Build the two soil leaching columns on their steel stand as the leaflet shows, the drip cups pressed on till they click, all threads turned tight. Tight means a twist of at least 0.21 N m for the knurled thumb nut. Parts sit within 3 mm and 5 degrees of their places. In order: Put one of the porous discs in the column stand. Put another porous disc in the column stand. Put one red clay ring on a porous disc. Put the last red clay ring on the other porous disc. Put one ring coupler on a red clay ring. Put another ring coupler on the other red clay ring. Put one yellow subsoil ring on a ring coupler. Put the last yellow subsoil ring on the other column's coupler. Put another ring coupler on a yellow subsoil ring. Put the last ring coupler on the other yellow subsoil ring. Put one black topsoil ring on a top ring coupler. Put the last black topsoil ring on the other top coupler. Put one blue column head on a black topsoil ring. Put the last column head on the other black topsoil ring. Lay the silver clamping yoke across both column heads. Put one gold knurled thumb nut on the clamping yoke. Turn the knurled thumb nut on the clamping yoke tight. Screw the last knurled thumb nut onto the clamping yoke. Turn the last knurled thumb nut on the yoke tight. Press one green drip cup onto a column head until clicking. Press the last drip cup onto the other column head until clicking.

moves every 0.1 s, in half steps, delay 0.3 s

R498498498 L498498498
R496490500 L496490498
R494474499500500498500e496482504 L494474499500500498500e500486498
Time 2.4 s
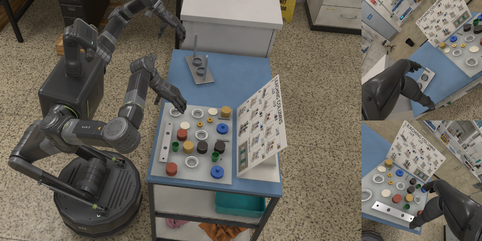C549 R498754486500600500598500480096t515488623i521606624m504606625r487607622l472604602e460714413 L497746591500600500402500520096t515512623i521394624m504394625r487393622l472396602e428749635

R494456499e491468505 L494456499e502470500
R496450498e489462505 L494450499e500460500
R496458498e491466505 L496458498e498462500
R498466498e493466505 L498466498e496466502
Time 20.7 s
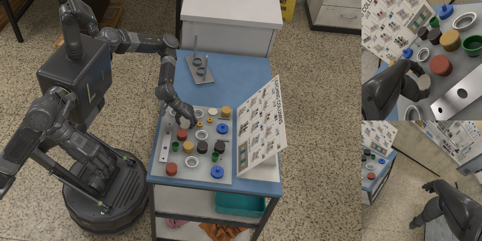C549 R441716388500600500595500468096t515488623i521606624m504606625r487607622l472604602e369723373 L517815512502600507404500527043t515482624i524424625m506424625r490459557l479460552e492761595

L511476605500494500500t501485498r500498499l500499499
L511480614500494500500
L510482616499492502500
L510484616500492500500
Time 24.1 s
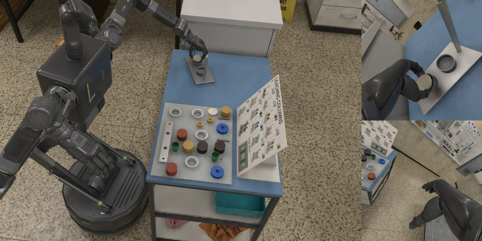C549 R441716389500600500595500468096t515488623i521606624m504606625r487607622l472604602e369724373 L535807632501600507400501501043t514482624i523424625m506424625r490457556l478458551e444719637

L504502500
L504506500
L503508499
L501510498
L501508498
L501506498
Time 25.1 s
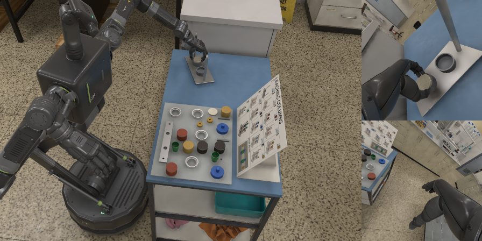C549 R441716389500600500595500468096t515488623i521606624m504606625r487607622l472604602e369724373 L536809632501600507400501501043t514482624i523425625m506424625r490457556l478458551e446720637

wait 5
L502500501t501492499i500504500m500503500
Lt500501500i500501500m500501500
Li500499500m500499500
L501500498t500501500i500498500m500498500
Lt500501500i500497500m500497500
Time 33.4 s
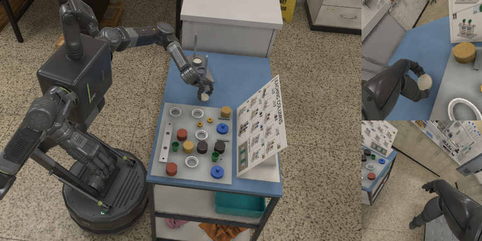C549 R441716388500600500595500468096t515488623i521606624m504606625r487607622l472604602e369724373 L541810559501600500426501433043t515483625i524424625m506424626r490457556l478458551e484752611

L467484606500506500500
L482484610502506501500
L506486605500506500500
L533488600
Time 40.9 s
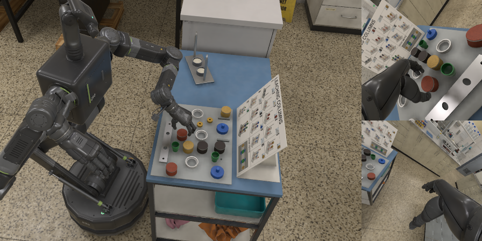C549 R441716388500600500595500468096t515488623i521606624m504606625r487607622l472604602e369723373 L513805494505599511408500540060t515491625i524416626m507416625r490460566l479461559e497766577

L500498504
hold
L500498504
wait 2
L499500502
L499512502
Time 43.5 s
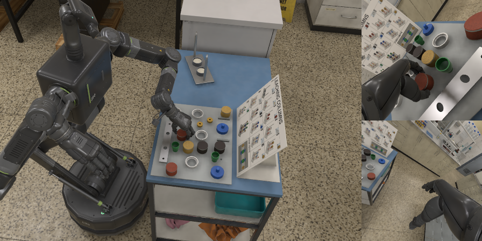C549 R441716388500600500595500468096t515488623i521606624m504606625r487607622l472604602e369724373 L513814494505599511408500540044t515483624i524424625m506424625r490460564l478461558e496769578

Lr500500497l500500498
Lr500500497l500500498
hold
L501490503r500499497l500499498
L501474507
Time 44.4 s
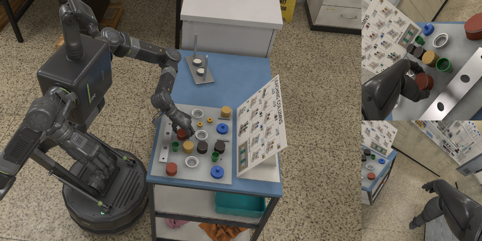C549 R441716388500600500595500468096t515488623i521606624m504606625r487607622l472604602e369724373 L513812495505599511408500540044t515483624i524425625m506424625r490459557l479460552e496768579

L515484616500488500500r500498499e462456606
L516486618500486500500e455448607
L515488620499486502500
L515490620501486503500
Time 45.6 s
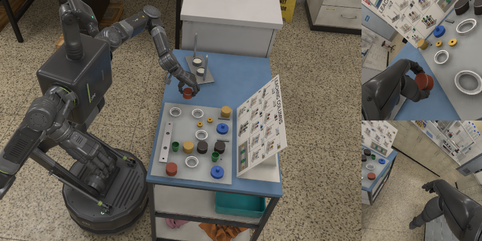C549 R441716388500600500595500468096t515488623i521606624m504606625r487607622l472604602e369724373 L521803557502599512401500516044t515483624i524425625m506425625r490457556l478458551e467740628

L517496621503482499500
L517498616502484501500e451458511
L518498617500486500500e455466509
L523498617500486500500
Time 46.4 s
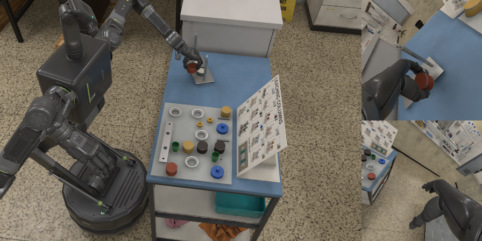C549 R441715389500600500595500468096t515488623i521606624m504606625r487607622l472604602e369723373 L527801605500599512400501493044t515483624i524425625m506425625r490457556l478458551e444718637

L526508564
L520512544
L512510523
L505504509t502485497i500507499
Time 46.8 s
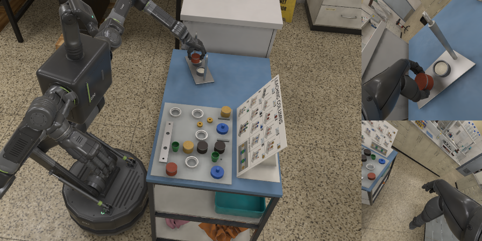C549 R441716389500600500595500468096t515488623i521606624m504606625r487607622l472604602e369723373 L533802626499599512401501488044t515483624i524425625m506425625r490457556l478458551e443716637

hold
hold
hold
hold
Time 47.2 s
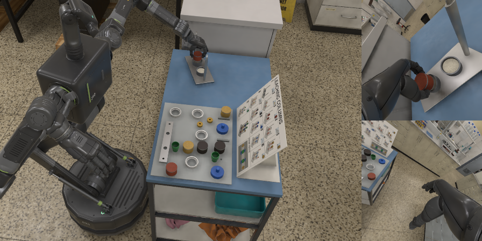C549 R441716389500600500595500468096t515488623i521606624m504606625r487607622l472604602e369723373 L536804633500599512401501488044t515483624i524425625m506425625r490457556l478458551e445717637

hold
L502498495
hold
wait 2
L501500498499500502500
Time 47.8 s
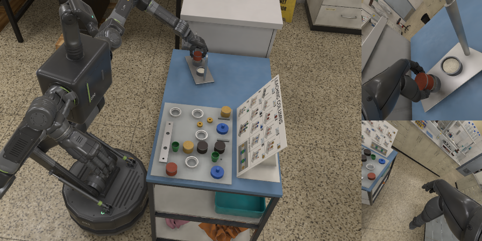C549 R441716389500600500595500468096t515488623i521606624m504606625r487607622l472604602e369723373 L536804633500599512401501488043t515483624i524425625m506425625r490457556l478458551e445717637

L501504498
L501508498
L501510498
L500510500
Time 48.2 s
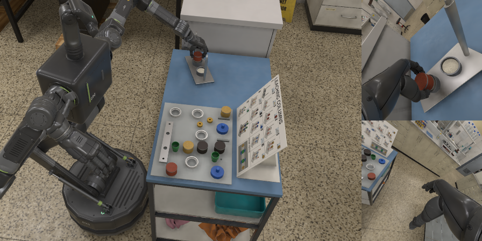C549 R441716389500600500595500468096t515488623i521606624m504606625r487607622l472604602e369723373 L536804632499599512401500488043t516483624i524425625m506425625r490457556l478458551e445718637

L500508500
L501508498
L501508498
L503494499
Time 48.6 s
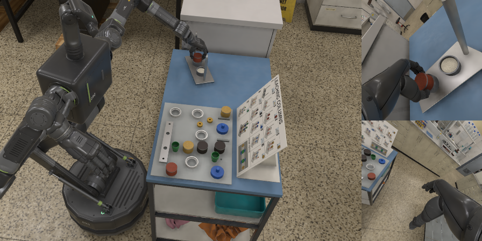C549 R441716389500600500595500468096t515488623i521606624m504606625r487607622l472604602e369723373 L536807632499599512401500488043t515483624i524425625m506424625r490457556l478458551e446718637

hold
hold
hold
hold
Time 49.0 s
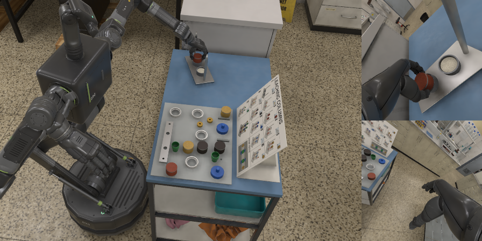C549 R441716389500600500595500468096t515488623i521606624m504606625r487607622l472604602e369723373 L536807632499599512401500488043t515483624i524425625m506424625r490457556l478458551e446719637

hold
L501498498
L501502498
L501504498
L501504498
L501502498
hold
L501502498
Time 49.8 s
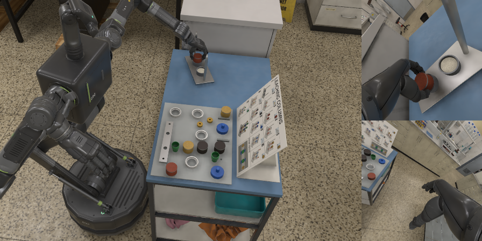C549 R441716389500600500595500468096t515488623i521606624m504606625r487607622l472604602e369723373 L536808632499599512401500488043t516483624i524425625m506424625r490457556l478458551e446719637

hold
L501498498
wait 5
Lt501487498i499506499m500507498
L501500498t500495500i499503500m500503500
Lt500501500i500499500m500499500
Lt500501500
Lt500501500i500498500m500498500
Lt500502500i500498500m500498500
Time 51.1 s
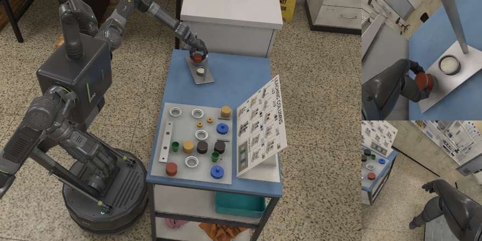C549 R441716389500600500595500468096t515488623i521606624m504606625r487607622l472604602e369723373 L536808632499599512401500488045t515484624i524424625m506424625r490457556l478458551e446719637

Lt500503500i500497500m500497500
Lt500502500m500498500
L503496499r500501502l500501504
L503484499t500502500i500497500m500497500r500502506l500501503
L501468498r500501504l501503504
L493454486r500502506l501501504
L486448468i499499500r500501505l501501504
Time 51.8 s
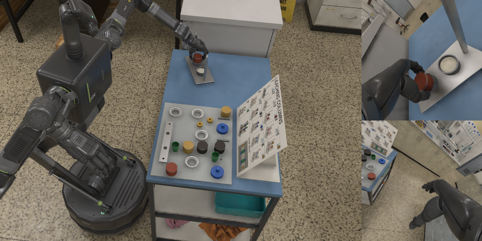C549 R441716389500600500595500468096t515488623i521606624m504606625r487607622l472604602e369723373 L536808632499599512401500488052t515487624i524420625m506420625r490457556l478459552e446719637

L475458437499504502500t500502500i499498500m500498500
L467472411497506501500r500500502l500500502
L464484393497508501500
L466490389497508501500r500500501
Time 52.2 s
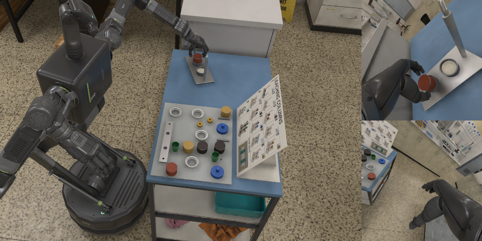C549 R441716389500600500595500468096t515488623i521606624m504606625r487607622l472604602e369723373 L534800630499599512401500488056t515489624i524418625m506417625r490460564l479461558e443715637

L469494386499510502500
L472496385497512501500
L474498384497514501500
L478498386497514501500
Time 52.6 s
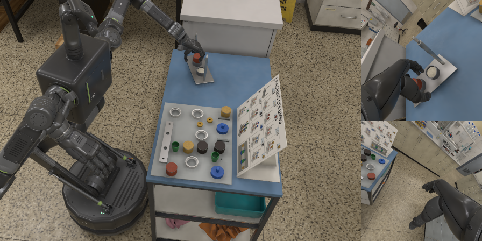C549 R441716389500600500595500468096t515488623i521606624m504606625r487607622l472604602e369723373 L527796610499599511400500493060t515490624i523416625m506416625r490460566l478461560e441714637

L481500385497514501500
L481502385497514501500
L483502385497516503500
L483502384497516503500
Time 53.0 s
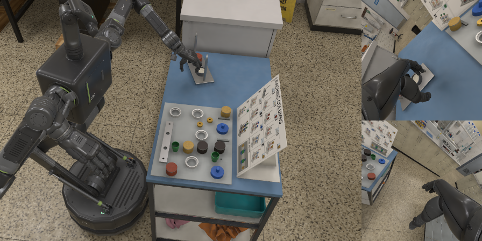C549 R441716389500600500595500468096t515488623i521606624m504606625r487607622l472604602e369723373 L522795587500600510400500502060t515491624i523416625m506416625r490460566l478461560e446719637

L485502384497516501500
L486502382497516501500e579576454
L485502384496516500500e580568441
L485502384497516501500
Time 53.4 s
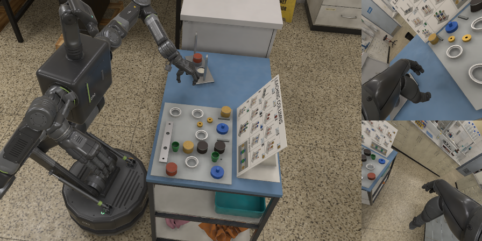C549 R441716389500600500595500468096t515488623i521606624m504606625r487607622l472604602e369723373 L518796564500600508401499512060t515491624i523416625m506416625r490460566l478461560e459731633

L485504384497516501500
L485504384497518501500
L483506384496518500500
L483504385496516500500
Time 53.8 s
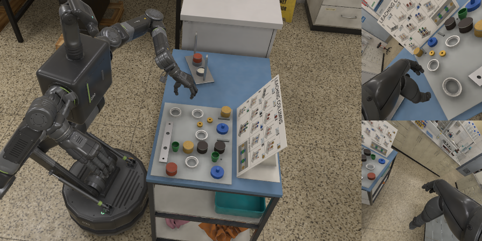C549 R441716388500600500595500468096t515488623i521606624m504606625r487607622l472604602e369724373 L515796541500600506403499523060t515491624i523416625m506416625r490460566l478461560e475746622

L484504388497514501500e554540397
L484504386497514501500e547532394
L484506386497514501500e538528392
L483506385496514500500e530528391
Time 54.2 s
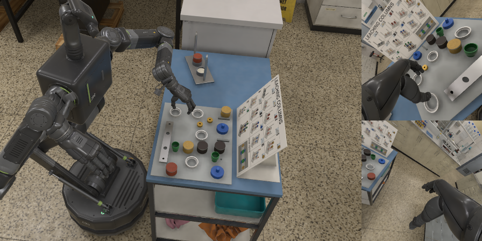C549 R441716388500600500595500468096t515488623i521606624m504606625r487607622l472604602e369723373 L512797517500600503406499534060t515491624i523416625m506416625r490460566l478461560e488758603

L484506388498512499500e525522393
L484504388498512499500
L484506388497510501500
L484506388496508500500
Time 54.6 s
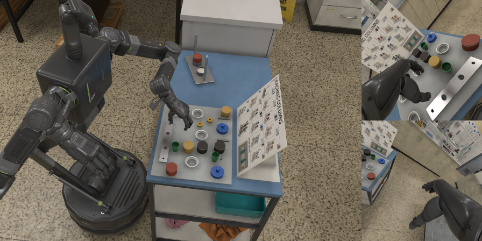C549 R441716388500600500595500468096t515488623i521606624m504606625r487607622l472604602e369723373 L508799494500600502410499543060t515491624i523416625m506416625r490460566l478461560e497764581

L484506388496506498500e498504394
L484508392498504499500e493500396
L485510404e488500407
L489512421e484502423
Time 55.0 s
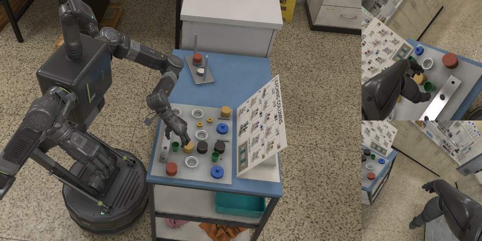C549 R441716388500600500595500468096t515488623i521606624m504606625r487607622l472604602e369723373 L505800471500600501413499549060t515491624i523416625m506416625r490460566l478461560e499768559

L492514444e486502448
L495516467
L498514484
hold
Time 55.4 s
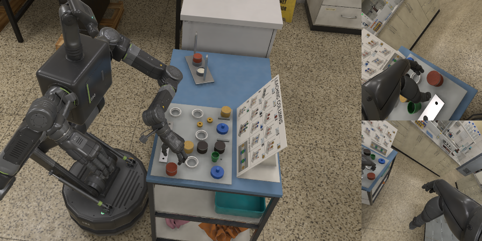C549 R441716388500600500595500468096t515488623i521606624m504606625r487607622l472604602e369723373 L502802450500600501414499551060t515491624i523416625m506416625r490460566l478461560e497768540

hold
hold
hold
L499498502
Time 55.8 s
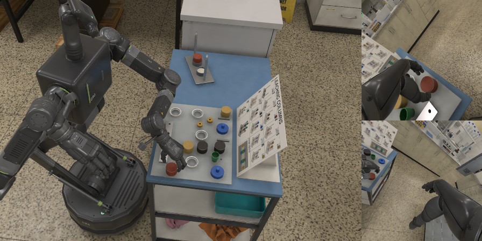C549 R441716388500600500595500468096t515488623i521606624m504606625r487607622l472604602e369723373 L502805445500600501414500551060t515491624i523416625m506416625r490460566l478461560e495768536

L498498505
hold
hold
L501498503
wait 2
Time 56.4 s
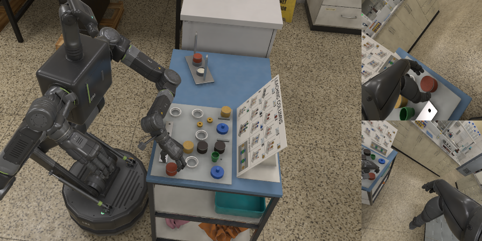C549 R441716388500600500595500468096t515488623i521606624m504606625r487607622l472604602e369723373 L501805446500600500414500551060t515491624i523416625m506416625r490460566l478461560e495768536

L499510502
L499522502
L498534504
L501534503t500497500i500503500m500503500
L501530503t500496500i500502500m500502500
L501520503t500491500i500504500m500504500r500500498l501500498
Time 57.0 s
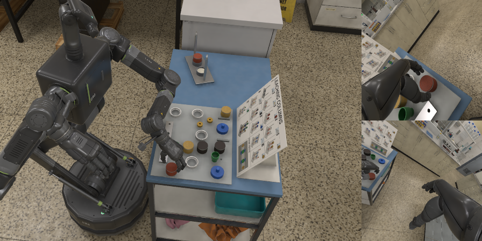C549 R441716388500600500595500468096t515488623i521606624m504606625r487607622l472604602e369723373 L501807446500600500414500551060t515491624i523416625m506416625r490460566l478461560e495769537

L499510502t500498500i500501500m500501500r500501500l501500500
Lt500501500r500500501
Lt500503500r500500501l500500501
Lt500498500i500503500m500503500
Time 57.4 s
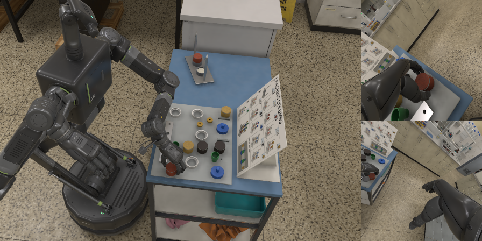C549 R441716388500600500595500468096t515488623i521606624m504606625r487607622l472604602e369723373 L501813446500600500414500551053t515486624i523418625m506418625r490460566l479461559e493772537

Lt500495500i500505500m500505500
Lm500505500
Lt499500500i500505500m500505500
Lt500501500i501500500m500505500
Lt500495500i500502500m500502500
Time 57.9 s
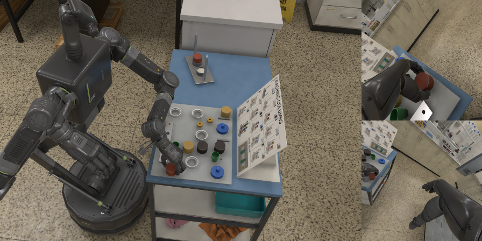C549 R441716388500600500595500468096t515488623i521606624m504606625r487607622l472604602e369723373 L501814446500600500414500551048t515485624i523422625m506421625r490460566l479461560e493772537

Lt501487498i500503499m500502499r500500497l500500498
Lt501482497i499507499m500504498l501500497
Lt501485497m500506498r500500497
Lt501486498i499509499m500508498r500500497l501499497
Lr500500497
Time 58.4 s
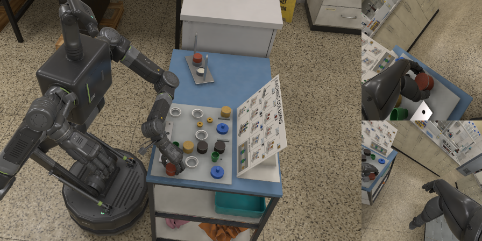C549 R441716388500600500595500468096t515488623i521606624m504606625r487607622l472604602e369723373 L501814446500600500414500551045t515484625i524424625m506424626r490460565l479461559e493772537

Lr500500497l500500498
Lr500500497l500500498
hold
L499488502r500499497l500499498
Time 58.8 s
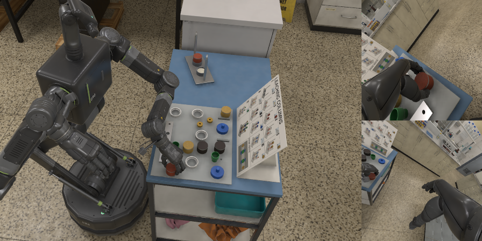C549 R441716388500600500595500468096t515488623i521606624m504606625r487607622l472604602e369723373 L501814446500600500414500551043t515483624i524424625m507424625r490460561l479460555e493772537

L500472504
L503454519
L509446545r499499499l500499499e522478534
L514446574500496500500e526478560
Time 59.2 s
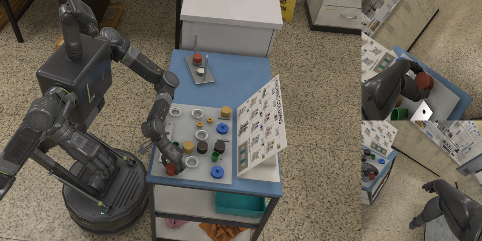C549 R441716388500600500595500468096t515488623i521606624m504606625r487607622l472604602e369723373 L501813446500600500414500551043t515483624i524424625m507425625r490460558l479460553e493772537

L518452598500492500500e524482580
L518462613500490500500r500498499e518490593
L520470618500490500500e510490601
L520476618502488501500e503490604
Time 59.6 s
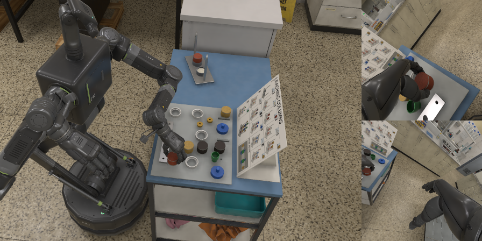C549 R441716388500600500595500468096t515488623i521606624m504606625r487607622l472604602e369723373 L503803456500600500413500550043t515483624i524424625m507425625r490459557l478459552e497769544

L521480621502486501500e495488607
L519488622501484503500e487486610
L520492623500484500500e479484613
L519494620500484500500e471478612
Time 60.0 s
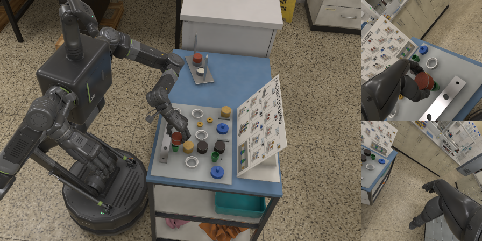C549 R441716388500600500595500468096t515488623i521606624m504606625r487607622l472604602e369723373 L507797479501600500410501543043t515483624i524424625m507425625r490457556l478459551e499766564

L519498622502482501500e464474613
L517496621502482501500e455466611
L517500621502482501500e447462612
L516500623500482500500e437452610
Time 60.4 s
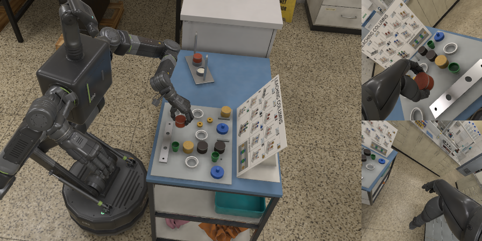C549 R441716388500600500595500468096t515488623i521606624m504606625r487607622l472604602e369723373 L511796504501600500405501532043t515483624i524424625m507425625r490457556l478459551e495763587

L514502622500482500500e428444604
L514502622500482500500e422434597
L512502621500482500500
L511502620502482501500
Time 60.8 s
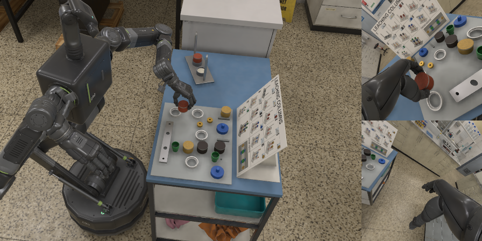C549 R441716388500600500595500468096t515488623i521606624m504606625r487607622l472604602e369723373 L514796528500600500402500520043t515483624i524424625m507425625r490457556l478459551e484756609

L511502620502482501500
L514502622500482500500
L514504622500484500500
L517504621500486500500
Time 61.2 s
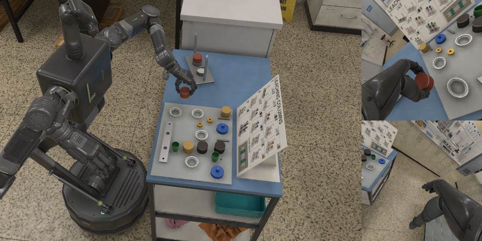C549 R441716388500600500595500468096t515488623i521606624m504606625r487607622l472604602e369723373 L516797552500600501400500508043t515483624i524424625m507425625r490457556l478459551e468741627

L518504619500486500500
L525504618500486500500
L533506615500488500500e461462505
L544506609500492500500
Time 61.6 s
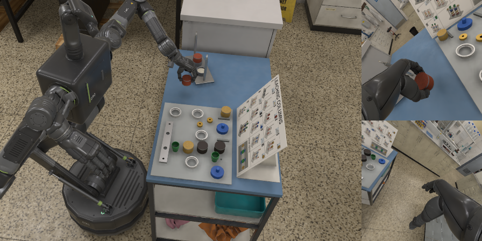C549 R441716389500600500595500468096t515488623i521606624m504606625r487607622l472604602e369723373 L519798577500600500400500497043t515483624i524424625m507425625r490457556l478459551e452724636

L558508602500494500500
L567510582
L572514560502498501500
L561516535
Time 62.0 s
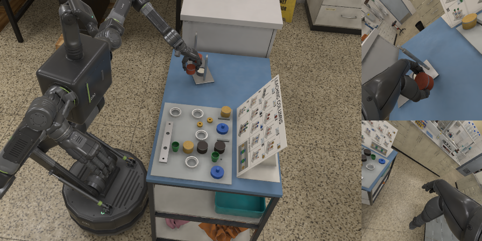C549 R441716389500600500595500468096t515488623i521606624m504606625r487607622l472604602e369723373 L526799600500600500401500490043t515483624i524424625m507425625r490457556l478459551e444715637

L545518517
L525514507
L511508500
L503500499
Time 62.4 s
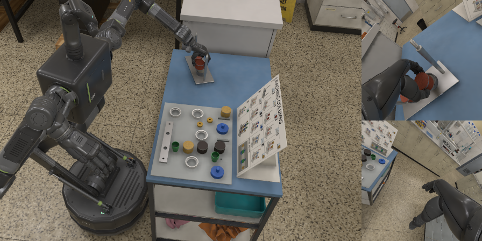C549 R441716389500600500595500468096t515488623i521606624m504606625r487607622l472604602e369723373 L539802611499600500401499488043t515483624i524424625m507425625r490457556l478459551e449719636

hold
hold
hold
hold
L502498496
